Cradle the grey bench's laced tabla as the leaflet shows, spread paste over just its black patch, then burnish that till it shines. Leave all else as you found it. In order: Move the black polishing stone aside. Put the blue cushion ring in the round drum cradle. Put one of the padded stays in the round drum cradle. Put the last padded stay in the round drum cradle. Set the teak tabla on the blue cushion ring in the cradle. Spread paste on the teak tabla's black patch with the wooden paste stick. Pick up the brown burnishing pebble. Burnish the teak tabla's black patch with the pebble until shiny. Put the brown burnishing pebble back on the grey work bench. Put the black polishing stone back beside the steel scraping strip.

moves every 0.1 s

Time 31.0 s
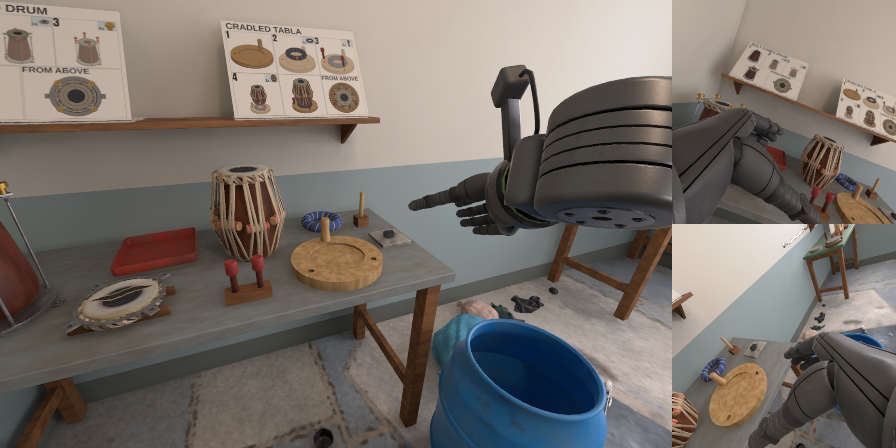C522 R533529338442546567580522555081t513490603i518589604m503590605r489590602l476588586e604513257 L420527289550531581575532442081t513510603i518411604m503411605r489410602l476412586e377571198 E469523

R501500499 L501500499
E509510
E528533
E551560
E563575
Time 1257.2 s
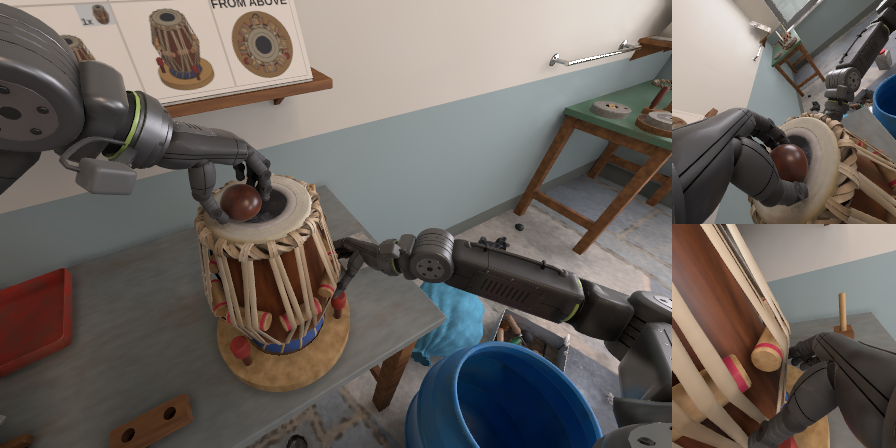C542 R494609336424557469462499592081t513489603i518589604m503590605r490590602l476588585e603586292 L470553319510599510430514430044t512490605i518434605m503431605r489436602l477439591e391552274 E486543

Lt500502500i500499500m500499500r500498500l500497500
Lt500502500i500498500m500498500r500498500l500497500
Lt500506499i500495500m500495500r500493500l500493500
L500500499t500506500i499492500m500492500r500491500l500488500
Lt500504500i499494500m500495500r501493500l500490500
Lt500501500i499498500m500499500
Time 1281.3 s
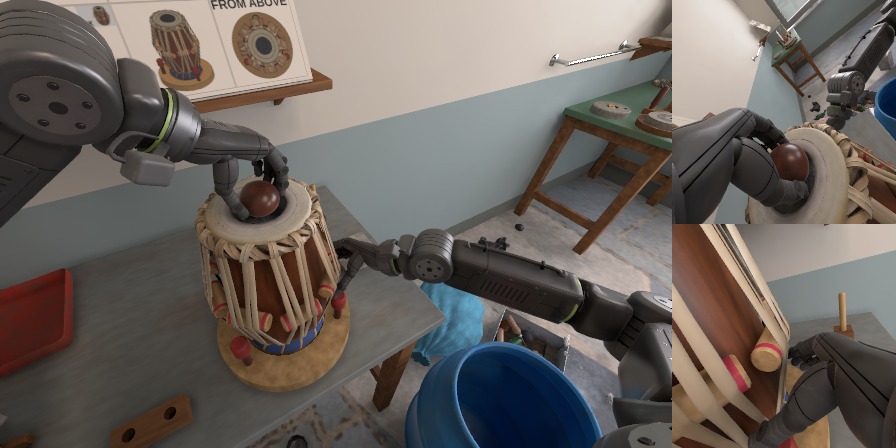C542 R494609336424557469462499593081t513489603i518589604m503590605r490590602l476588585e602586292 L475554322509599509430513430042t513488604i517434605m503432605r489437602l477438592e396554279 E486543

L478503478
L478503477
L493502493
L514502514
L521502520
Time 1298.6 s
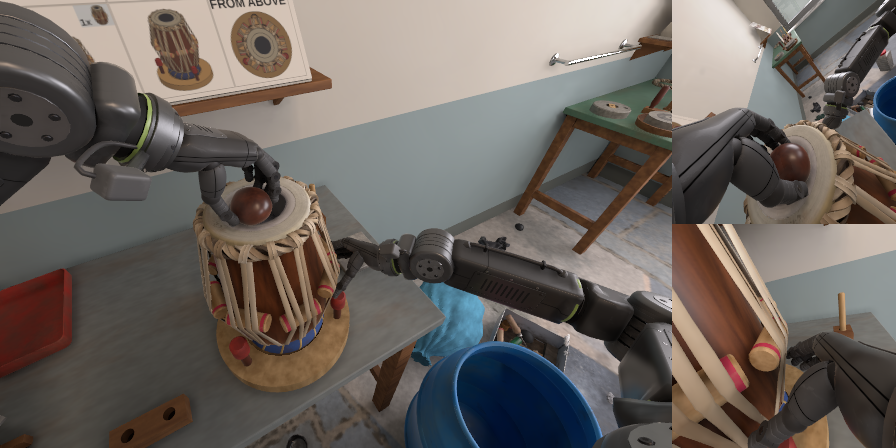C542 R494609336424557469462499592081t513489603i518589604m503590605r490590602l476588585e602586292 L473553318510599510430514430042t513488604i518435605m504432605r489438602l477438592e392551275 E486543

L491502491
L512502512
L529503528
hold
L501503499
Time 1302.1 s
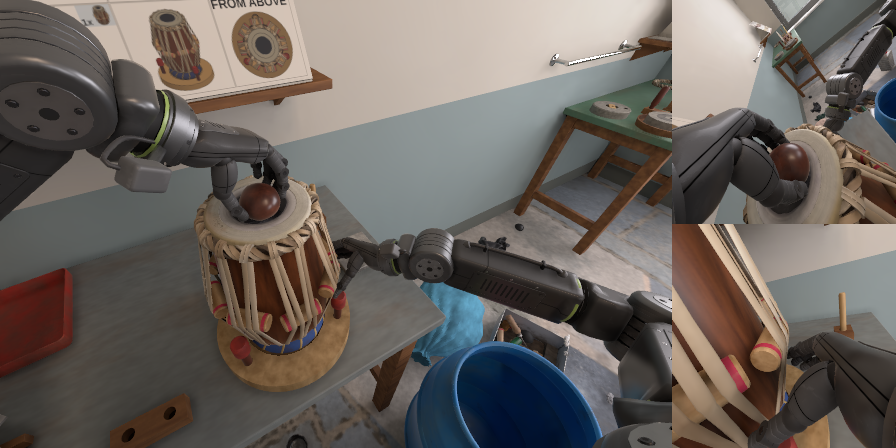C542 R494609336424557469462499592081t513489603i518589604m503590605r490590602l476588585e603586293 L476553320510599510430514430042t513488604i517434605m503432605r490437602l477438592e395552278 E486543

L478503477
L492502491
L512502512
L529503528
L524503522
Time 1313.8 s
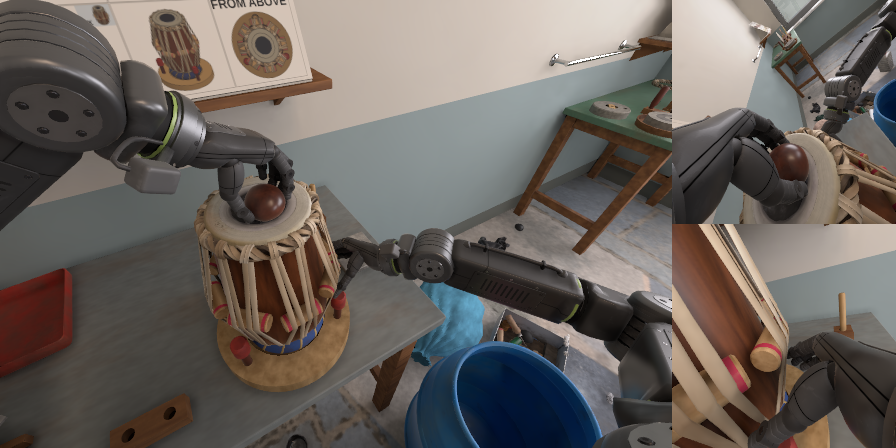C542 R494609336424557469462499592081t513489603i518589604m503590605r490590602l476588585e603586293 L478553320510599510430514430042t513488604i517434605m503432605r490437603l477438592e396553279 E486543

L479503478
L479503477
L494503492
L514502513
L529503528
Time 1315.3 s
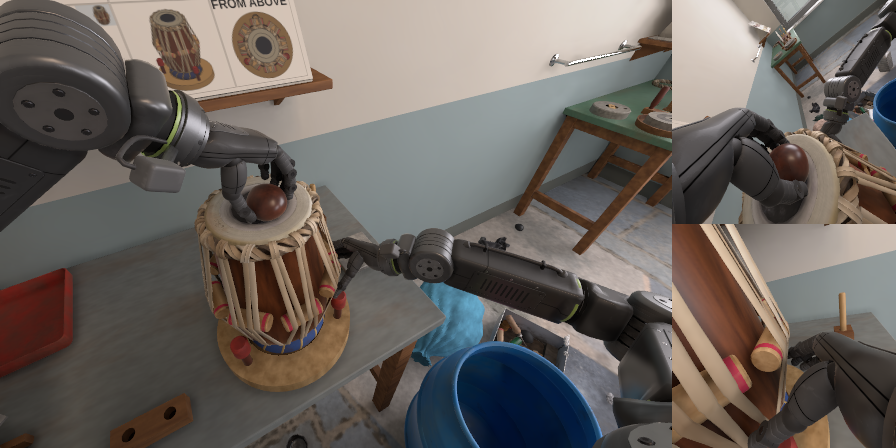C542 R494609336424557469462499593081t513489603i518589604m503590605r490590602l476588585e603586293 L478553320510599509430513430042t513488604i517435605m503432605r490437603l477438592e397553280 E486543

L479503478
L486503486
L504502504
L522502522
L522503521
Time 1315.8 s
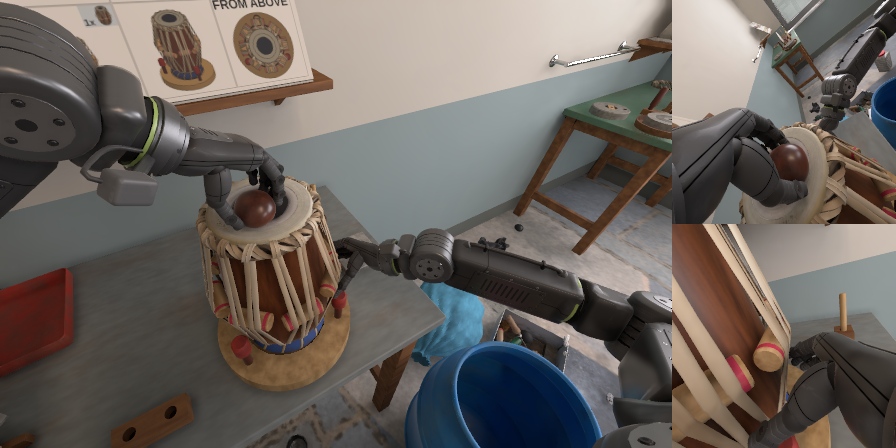C542 R494609336424557469462499593081t513489603i518590604m503590605r490590602l476588585e603586293 L475553317510599510430514430042t513488604i517435605m503432605r490437603l477438592e395553279 E486543

L507503505
L486503485
L471503471
L477503477
L500502499
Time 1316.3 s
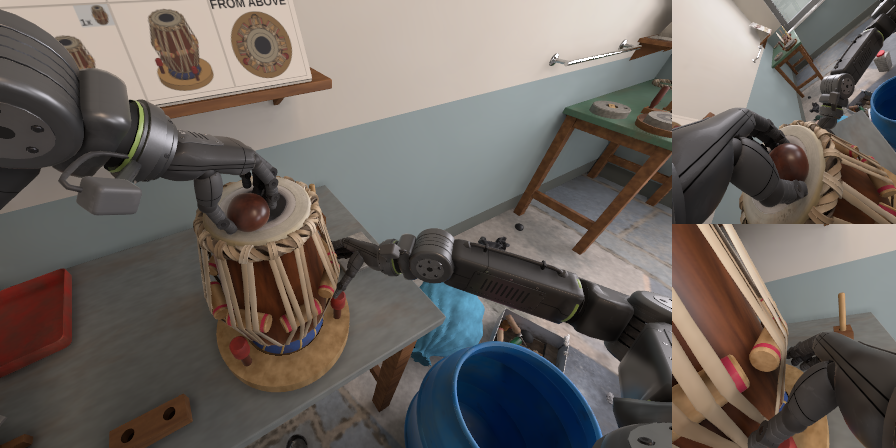C542 R494609336424557469462499592081t513489603i518589604m503590605r490590602l476588585e602586292 L473553315510599510430514430042t513487604i517434605m503432605r490437603l477438592e391554274 E486543

L520503519
L528503526
L516503514
L493503492
L479503479
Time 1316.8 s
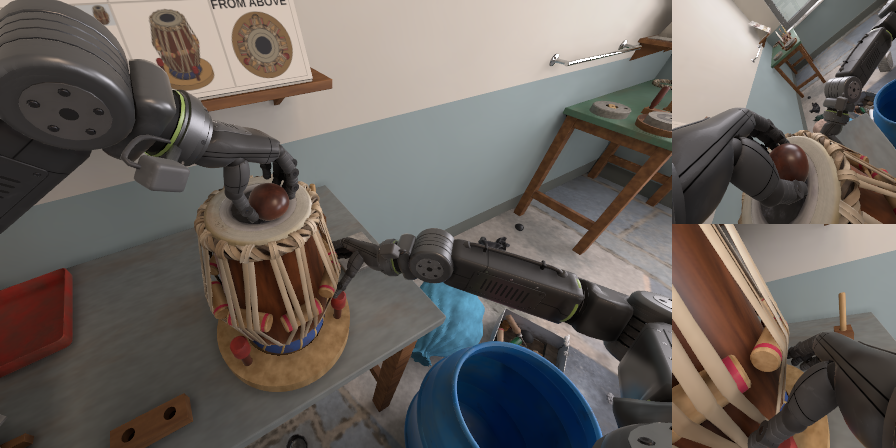C542 R494609336424557469462499592081t513489603i518589604m503590605r490590602l476588585e602586292 L478553320510599509430514430042t513487604i517434605m503432606r490437603l477438592e396553280 E486543

L479503479
L494502494
L515502514
L521503520
L514503512
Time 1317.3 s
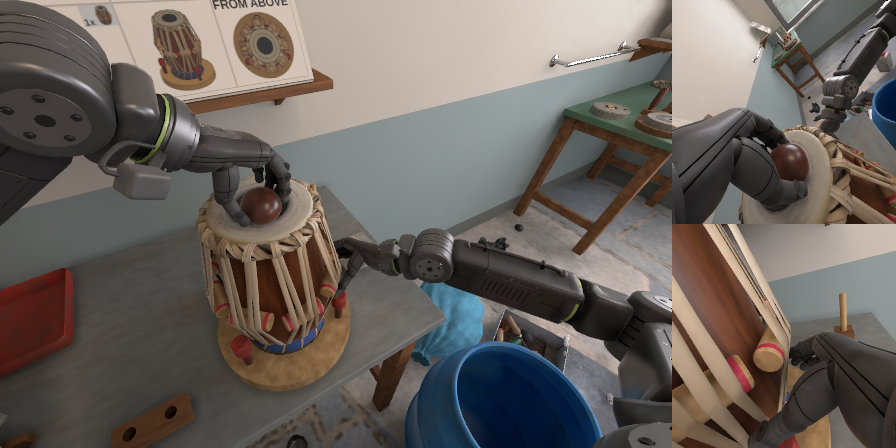C542 R494609336424557469462499593081t513489603i518589604m503590605r490590602l476588585e603586293 L478553319510599509430514430042t513488604i517435605m503432605r490437603l477438592e397553280 E486543

L495503494
L478502477
L478503477
L493503492
L513502513
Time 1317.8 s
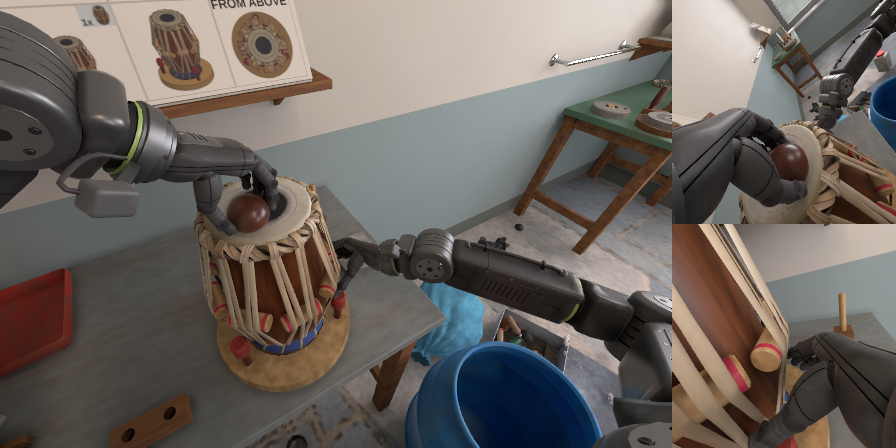C542 R494609336424557469462499592081t513489603i518589604m503590605r490590602l476588585e603586293 L474553315510599510430514430042t513488604i517434605m503432605r490437603l477438592e392553276 E486543

L528502528
L523503522
L500503499
L480503479
L472503471
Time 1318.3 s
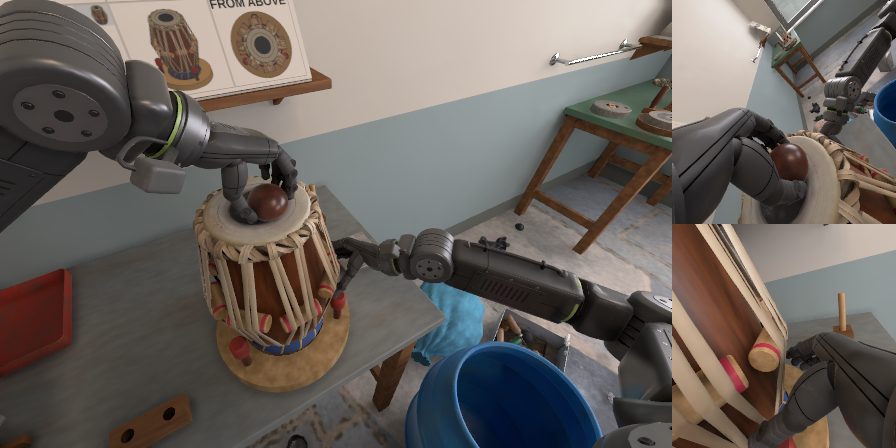C542 R494609336424557469462499592081t513489603i518589604m503590605r490590602l476588585e602586292 L477553319510599510430514430042t513487604i517434605m503432606r490437603l477438592e395553279 E486543

L484502484
L507502506
L520503520
L520503519
L505503504
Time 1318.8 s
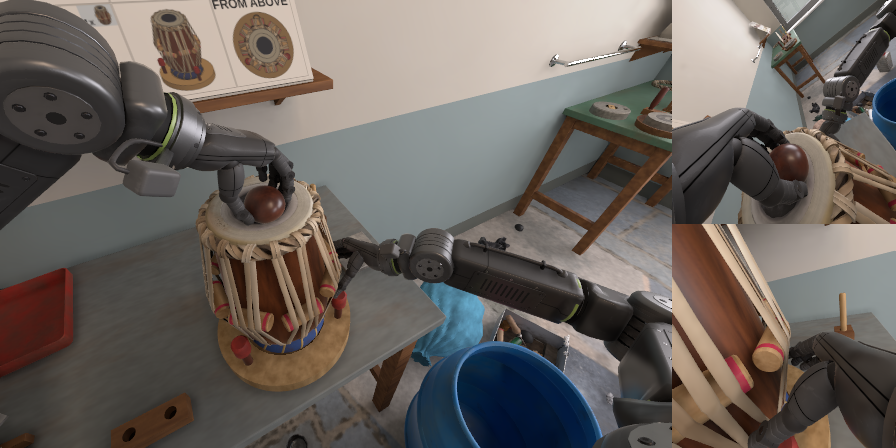C542 R494609336424557469462499593081t513489603i518590604m503590605r490590602l476588585e603586293 L478553319510599509430514430042t513488604i517435605m503432605r490437603l477438592e397553280 E486543

L485503484
L479503478
L486503486
L504503504
L522502522
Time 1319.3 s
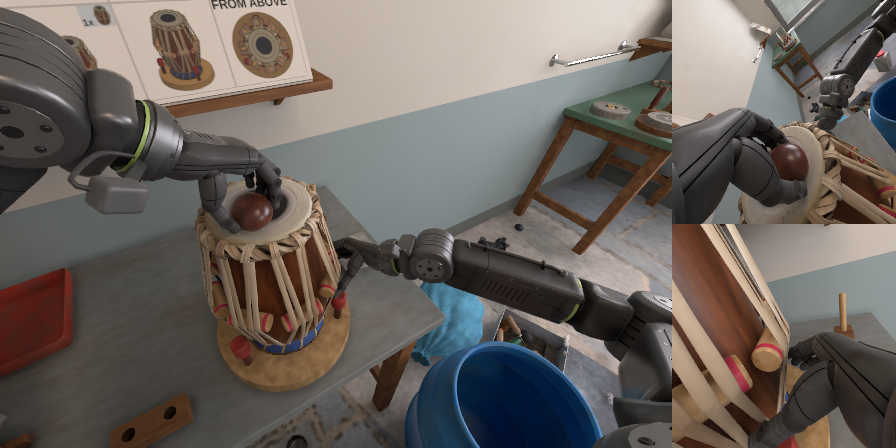C542 R494609336424557469462499592081t513489603i518589604m503590605r490590602l476588585e603586293 L475553316510599510430514430042t513488604i517435605m503432605r490437603l477438592e394553277 E486543

L523503521
L507503505
L486503485
L471503471t503467490m501512498
L477503477
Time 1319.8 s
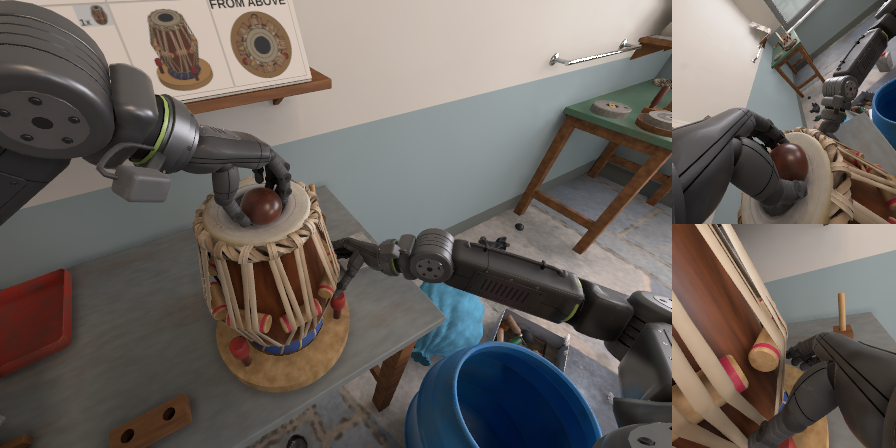C542 R494609336424557469462499592081t513489603i518589604m503590605r490590602l476588585e602586292 L475553316510599510430514430042t513487604i517434605m503432606r490437603l477438592e393553277 E486543

L499502499
L520502519
L528503527
L516503514
L493503491
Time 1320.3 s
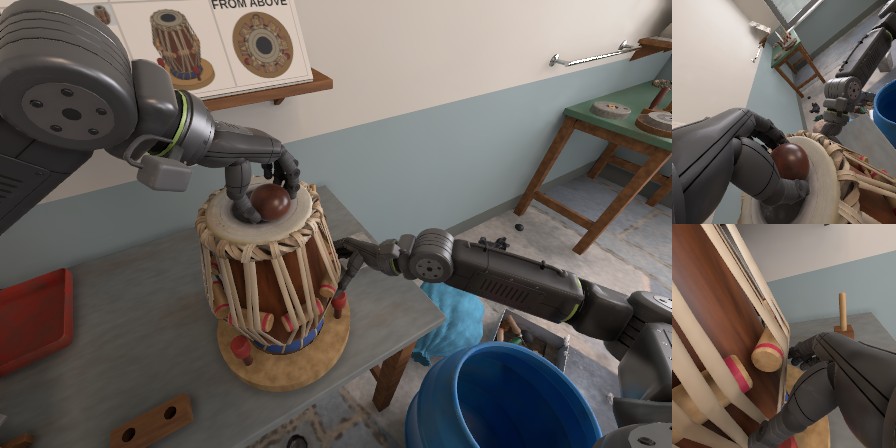C542 R494609336424557469462499593081t513489603i518589604m503590605r490590602l476588585e603586293 L480553321510599509430513430042t515488604i517435605m503433606r490438602l477438592e398552281 E486543

L479503478
L479503479t500467490
L494502494
L514502514
L521503520
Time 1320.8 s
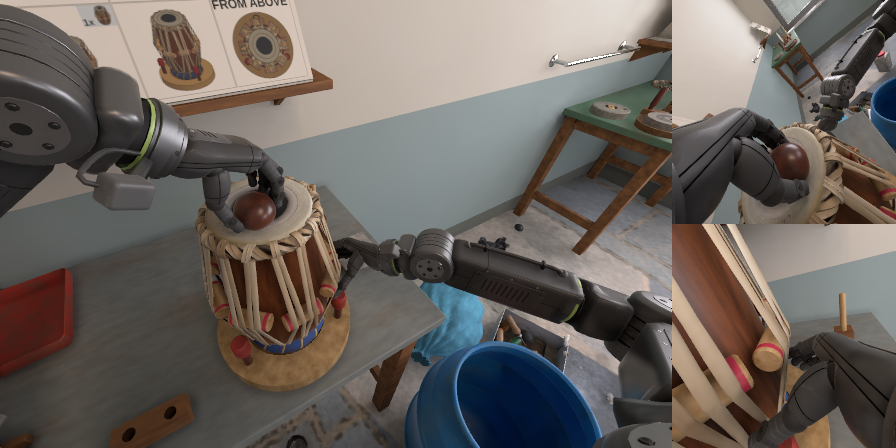C542 R494609336424557469462499592081t513489603i518589604m503590605r490590602l476588585e603586293 L476553317510599510430514430042t514488604i517434605m503432606r490438603l477438592e395553278 E486543

L514503512
L503503501t499467490
hold
hold
hold
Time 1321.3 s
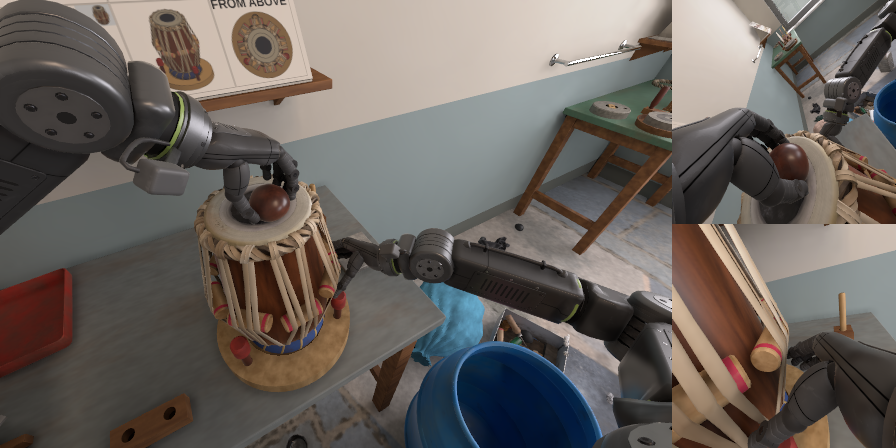C542 R494609336424557469462499592081t513489603i518589604m503590605r490590602l476588585e603586292 L479553320510599510430514430042t514487604i517434605m503432606r490437603l477438592e397553280 E486543

L498503498
hold
L491503491
L479503478
L478503478
L493503493
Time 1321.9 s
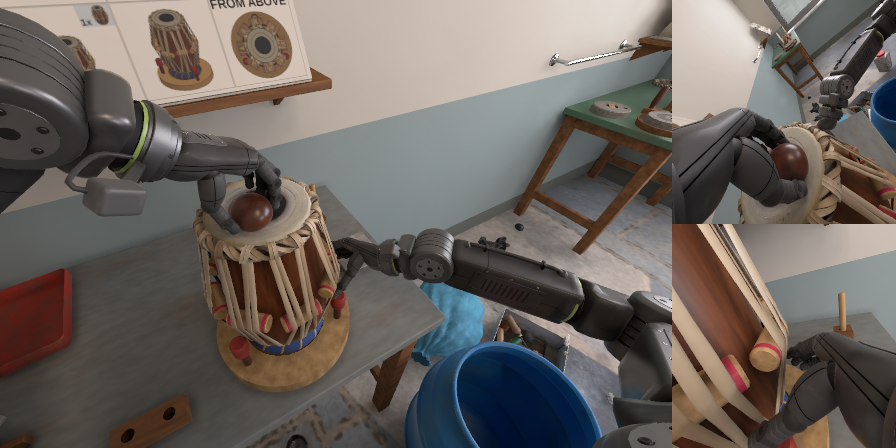C542 R494609336424557469462499592081t513489603i518589604m503590605r490590602l476588585e602586292 L474553315510599510430514430042t513487604i517434605m503432606r490437603l477438592e392553276 E486543

L513502513
L529503528
L523503521
L500503499
L480503479
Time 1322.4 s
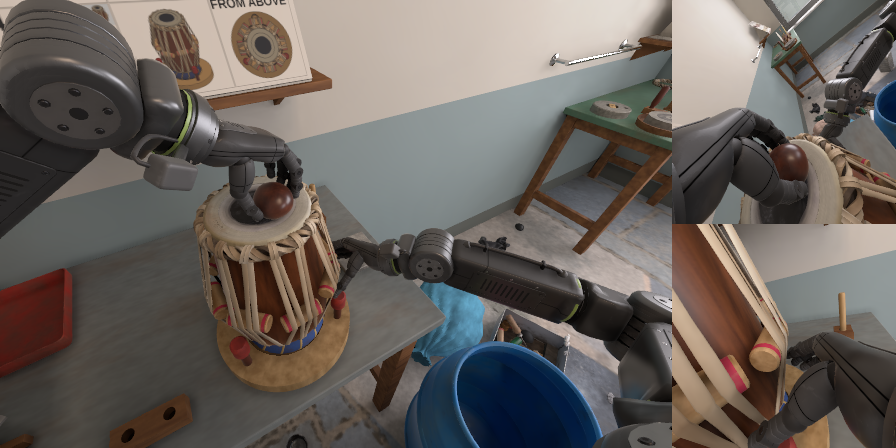C542 R494609336424557469462499592081t513489603i518589604m503590605r490590602l476588585e602586292 L479553320510599510430514430042t512488604i517434605m503432606r490437603l477438592e398552281 E486543

L472503472
L484503484
L506503506
L520503520
L521503520
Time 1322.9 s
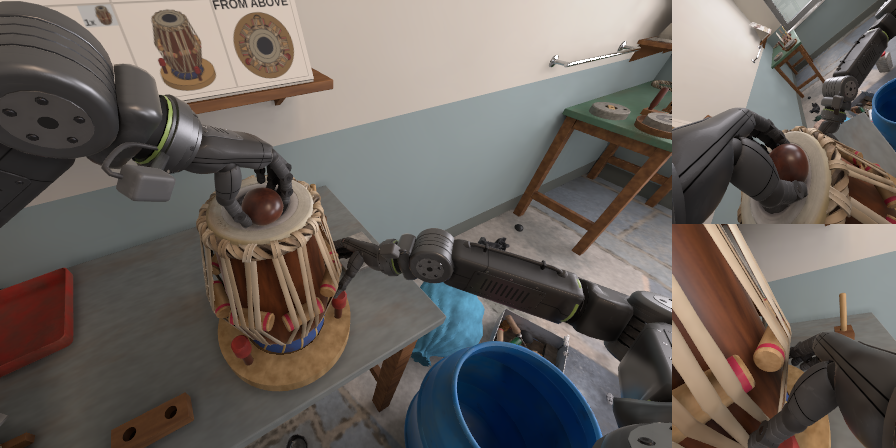C542 R494609336424557469462499593081t513489603i518590604m503590605r490590602l476588585e603586293 L477553318510599510430514430042t512488604i517435605m503432606r490437603l477438592e396553279 E486543

L506503504
L486503484
L479503478
L486503486
L503503503
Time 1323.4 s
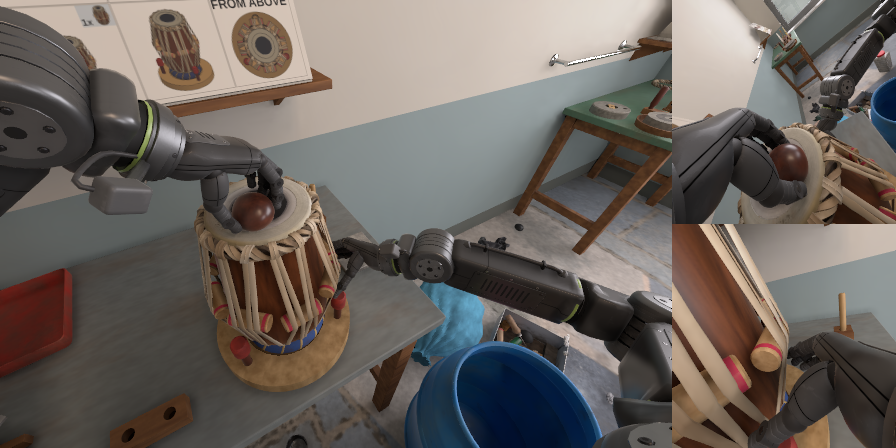C542 R494609336424557469462499592081t513489603i518589604m503590605r490590602l476588585e603586293 L475553315510599510430514430042t512488604i517435605m503432606r490437603l477438592e393553276 E486543

L522503521
L522503521
L507503506
L486502485
L471503471
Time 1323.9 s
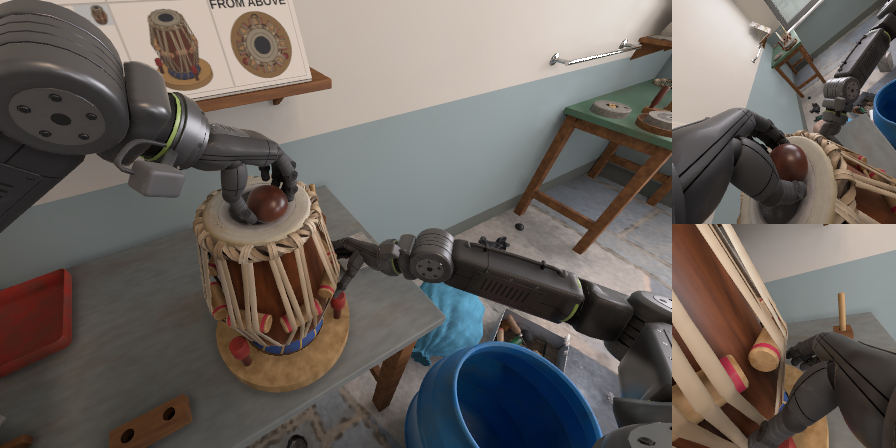C542 R494609336424557469462499592081t513489603i518589604m503590605r490590602l476588585e602586292 L477553318510599510430514430042t512488604i517435605m504432606r490437603l477438592e396553279 E486543

L477503477
L499503499t503467490m501512497
L520502519
L528502527
L516503514
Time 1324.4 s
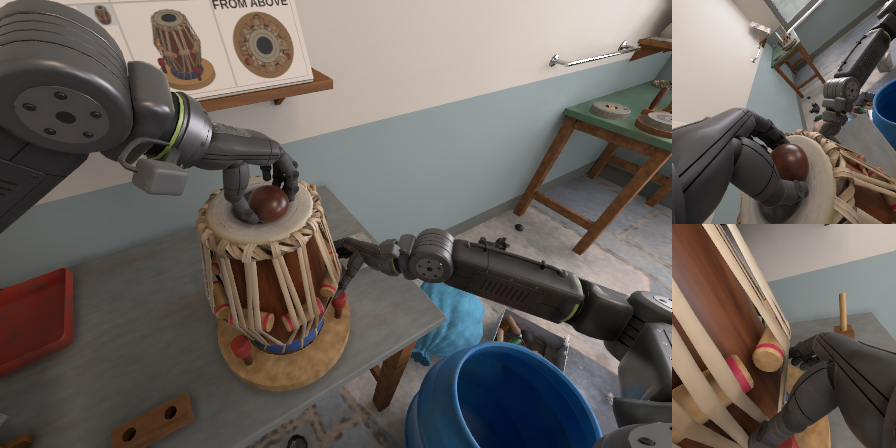C542 R494609336424557469462499593081t513489603i518590604m503590605r490590602l476588585e603586293 L480553320510599509430514430042t513488604i517435605m504433605r490438603l477438592e397552280 E486543

L493503491
L479503478
L479502479
L494502494
L514502514
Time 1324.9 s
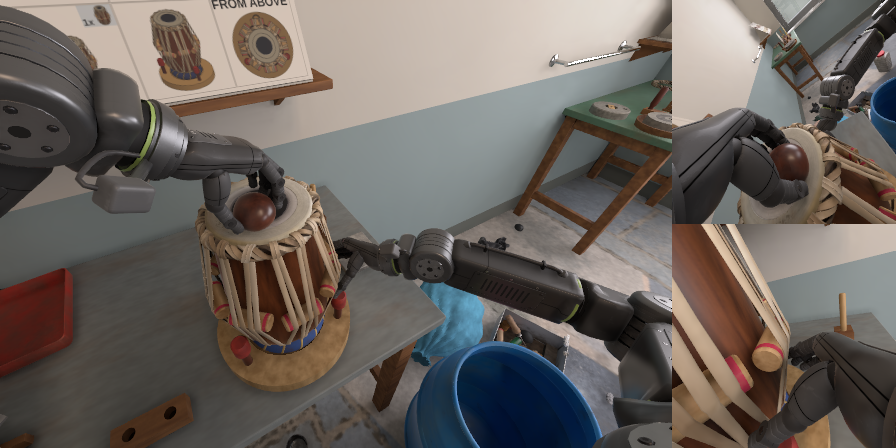C542 R494609336424557469462499592081t513489603i518589604m503590605r490590602l476588585e603586293 L476553316510599510430514430042t514488604i517435605m504432605r490437603l477438592e394553277 E486543

L521503520
L514503512
L496503494
L477503477
L478503477
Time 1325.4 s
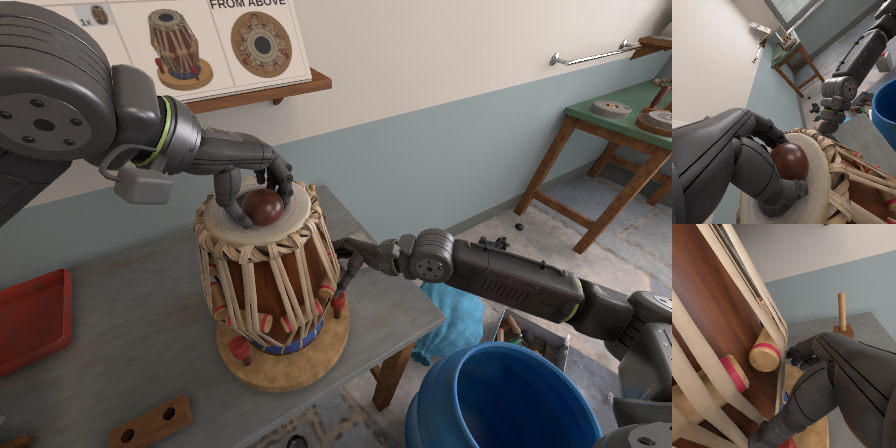C542 R494609336424557469462499592081t513489603i518589604m503590605r490590602l476588585e602586292 L477553317510599510430514430042t514487604i517434605m504432605r490437603l477438592e395553278 E486543

L493503493
L507503507
L510503510
hold
hold
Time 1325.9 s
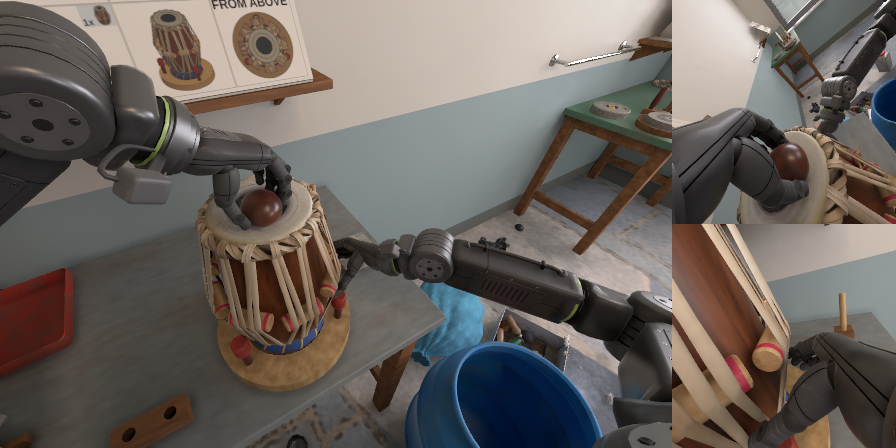C542 R494609336424557469462499593081t513489603i518590604m503590605r490590602l476588585e603586293 L477553317510599510430514430042t514488604i517435605m504433605r490438603l477438592e395553279 E486543

hold
L501499500e498493497
L501493500e497487497
L499484500e495477494
L495475499501499500500t499470492i499516497m500510498e495471492
L480476500501496500500t499468491i499517496m500511498e485472481
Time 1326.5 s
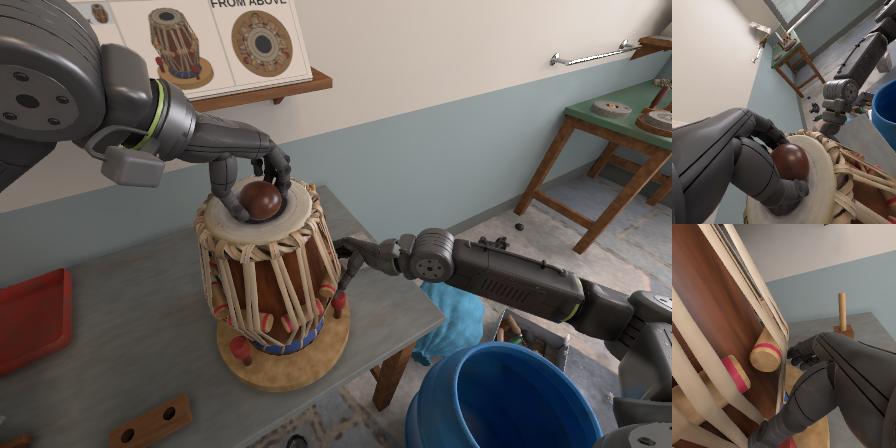C542 R494609336424557469462500592081t513489603i518589604m503590605r490590602l476588585e603586292 L477549317510599509430513430042t514488604i517435605m504432605r490438603l477438592e394546276 E486543

L465483502501493500500t499471493i499515497m500510498e476475469
L450491504501490499500t500468491i499517496m501511498e468481457
L442495505501489499500t501466490r501506498e467483450
L439498505502488499500e470486448
L439498505502488499500e475493452
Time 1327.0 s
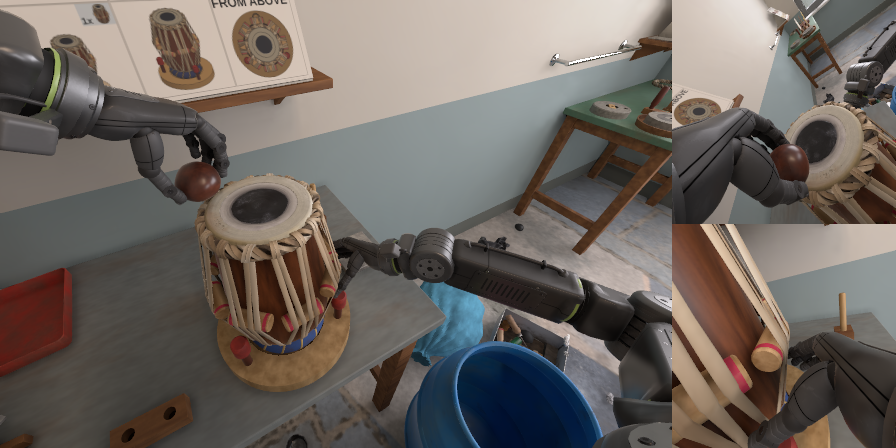C542 R494609336424557469462499592081t513489603i518589604m503590605r490590602l476588585e603586292 L457545320509599512440515421042t513488604i517435605m504433606r490438602l477438592e382537259 E486543

L441499505501489499500r501505499
L445499505501489500500
L455500504501491500500
L467499503501493500500
L482499501
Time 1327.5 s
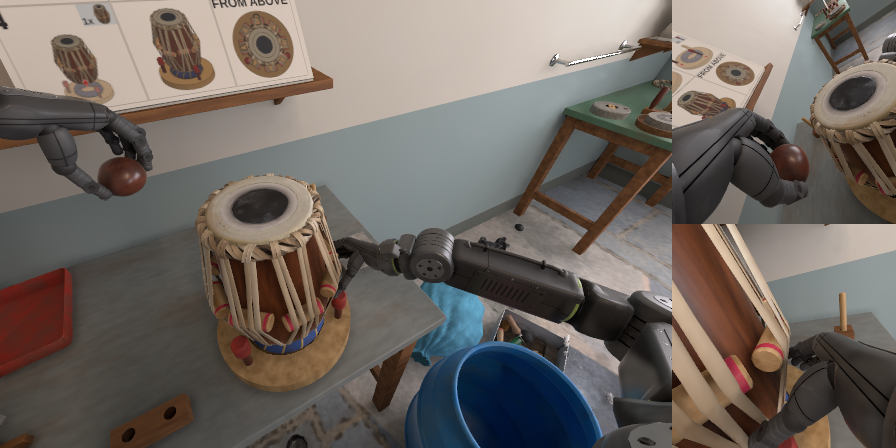C542 R494609336424557469462499592081t513489603i518589604m503590605r490590602l476588585e603586293 L435545322509598515453518414042t513488604i517435605m504432606r490437602l477438592e376539245 E486543

hold
L499499499
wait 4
L501499499
hold
hold
L510499500500502501500
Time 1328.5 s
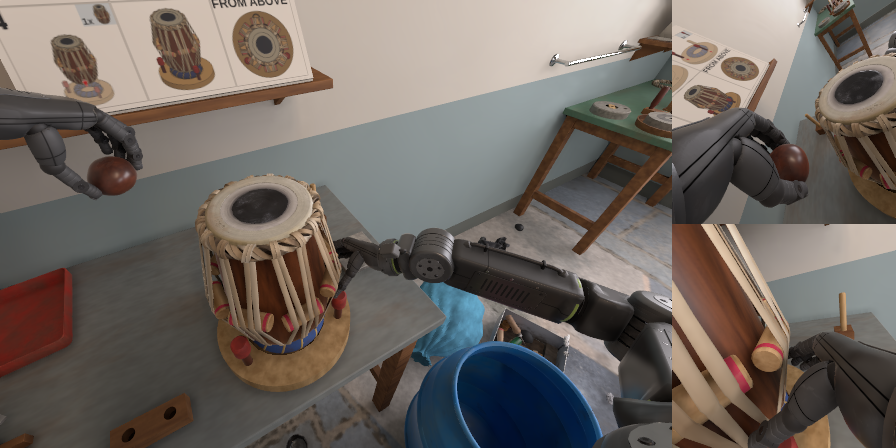C542 R494609336424557469462499592081t513489603i518589604m503590605r490590602l476588585e603586293 L433545322508598515454517413042t513488604i517435605m504432606r490437602l477438592e375540245 E486543

L520498501500504501500
L535498504499508501500
L546498506499511501500
L554498507499513501500e520489537
L557498507499513501500e523488538
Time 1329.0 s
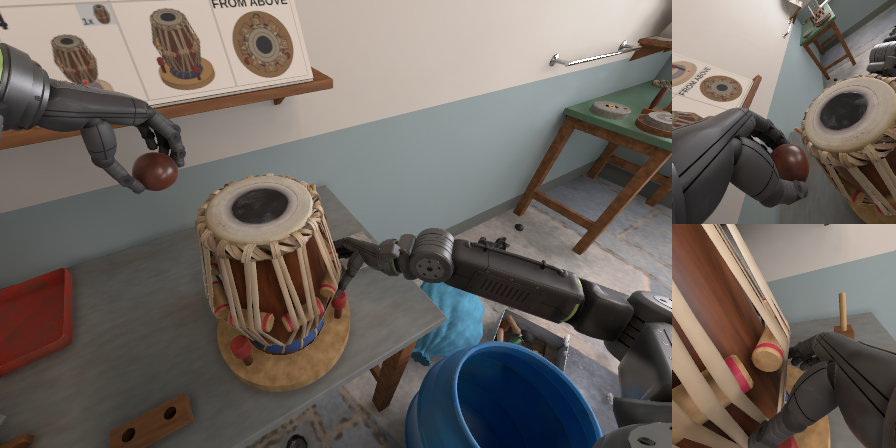C542 R494609336424557469462500593081t513489603i518589604m503590605r490590602l476588585e603586293 L448545325508599513444515419042t513488604i517435605m504432606r490437602l477438592e380537255 E486543

L557498506499513500500e526489538
L555500506499513500500e527493537
L544506504499510500500e522498529
L531512503500507500500e515503520
L516516500e506505509
